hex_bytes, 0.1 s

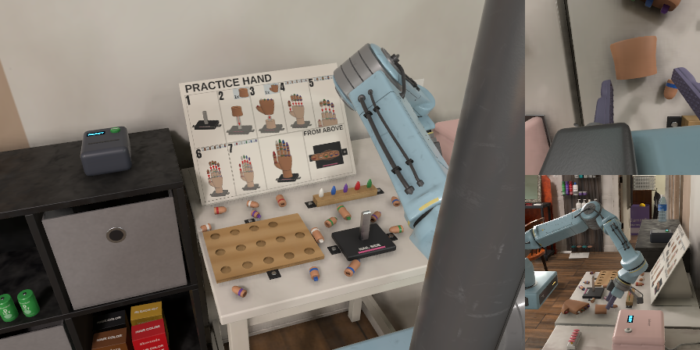R 383 561 880, 21 85 -48, -91 -1 -41, 69. Base. Camera 608, -2 51 86, 100 3 0

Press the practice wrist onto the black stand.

80A8078118008008000AB800800800
